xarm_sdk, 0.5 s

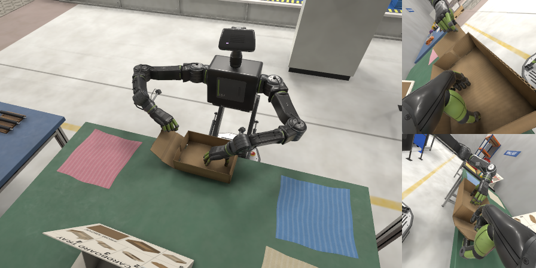R 430 -231 73, 5 23 -97, 22 95 23, 24, tips 17 19 106, 16 74 108, 6 44 74, -10 40 67, -21 39 59. L 511 44 17, 1 0 -100, 0 100 0, 67, tips 15 -4 124, 21 -86 125, 4 -87 124, -13 -89 122, -27 -90 109. Base. Camera 1233 220 1014, -64 -23 -73, -32 95 -2
right.set_servo_cartesian([430.2, -231.1, 72.9, 166.6, -0.1, 166.8])
right.set_gripper_position(217)
right.move_thumb(16.8, 19.5, 105.9)
right.move_index(16.4, 74.3, 107.5)
right.move_middle(6.2, 43.6, 74.3)
right.move_ring(-9.9, 40.1, 66.5)
right.move_little(-20.9, 39.0, 59.3)
left.set_servo_cartesian([510.8, 44.1, 16.5, -179.8, 0.3, 179.8])
left.set_gripper_position(596)
left.move_thumb(14.6, -4.2, 124.0)
left.move_index(20.8, -86.4, 124.8)
left.move_middle(3.8, -86.7, 124.4)
left.move_ring(-12.9, -89.1, 121.6)
left.move_little(-27.0, -89.8, 109.0)
base.move(0.0, 0.0, 0.0)

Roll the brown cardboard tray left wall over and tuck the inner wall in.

right.set_servo_cartesian([431.1, -224.4, 78.0, 167.2, -0.2, 167.5])
right.set_gripper_position(409)
right.move_thumb(14.4, 0.4, 122.3)
right.move_index(14.8, 96.9, 124.0)
right.move_middle(6.2, 43.6, 74.7)
right.move_ring(-10.0, 40.1, 66.8)
right.move_little(-21.2, 39.1, 59.3)
left.set_servo_cartesian([509.8, 45.5, 2.1, -180.5, -0.2, 179.7])
left.set_gripper_position(582)
left.move_thumb(14.8, -6.7, 124.3)
left.move_index(20.9, -87.0, 125.6)
left.move_middle(3.9, -87.4, 125.2)
left.move_ring(-12.9, -88.9, 121.6)
left.move_little(-27.2, -91.1, 108.9)
